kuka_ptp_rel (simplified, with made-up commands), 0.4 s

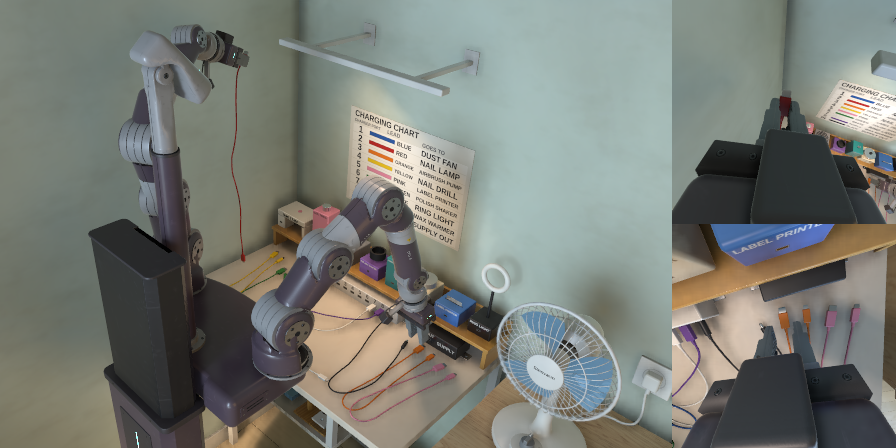R joints 10 40 2 117 5 5 -10, 476 -261 60, 26 -4 -97, -9 -100 1, 26. L joints 28 -12 -19 93 12 53 -19, 379 318 675, 87 28 -42, 26 -96 -11, 15. Torso joints 661. Base. Camera -642 -956 1154, 64 57 -51, 69 -73 4

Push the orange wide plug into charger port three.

R: PTP_REL {A1 0.17, A2 1.85, A3 1.82, A4 -1.49, A5 3.66, A6 -2.11, A7 -3.84}
R: GRIP(22.9)
L: PTP_REL {A1 -0.04, A2 0.02, A3 0.00, A4 -0.02, A5 -0.05, A6 -0.01, A7 0.04}
L: GRIP(0.0)
